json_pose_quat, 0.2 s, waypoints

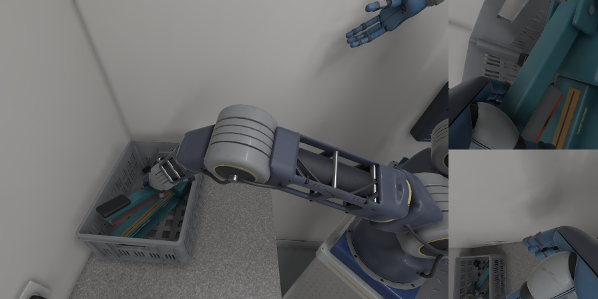R 515 -78 599, 51 81 -29, 38 -52 -77, 81, tips 13 -10 103, 18 89 104, 3 90 105, -11 90 102. L 786 432 107, 2 27 -96, -99 10 0, 58, tips 13 -3 105, 18 -74 106, 3 -74 105, -11 -75 102. Camera 287 536 753, 54 -46 -70, -65 -76 -1
{"right": {"position": [0.515, -0.078, 0.599], "rotation": [0.490, -0.803, -0.031, -0.338], "gripper": 0.081, "thumb": [0.013, -0.010, 0.103], "index": [0.018, 0.089, 0.104], "middle": [0.003, 0.090, 0.105], "ring": [-0.011, 0.090, 0.102]}, "left": {"position": [0.786, 0.432, 0.107], "rotation": [0.098, -0.663, 0.736, 0.092], "gripper": 0.058, "thumb": [0.013, -0.003, 0.105], "index": [0.018, -0.074, 0.106], "middle": [0.003, -0.074, 0.105], "ring": [-0.011, -0.075, 0.102]}}

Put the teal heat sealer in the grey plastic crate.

{"left": {"position": [0.785, 0.427, 0.123], "thumb": [0.013, -0.004, 0.104], "index": [0.017, -0.074, 0.106], "middle": [0.003, -0.075, 0.106]}}
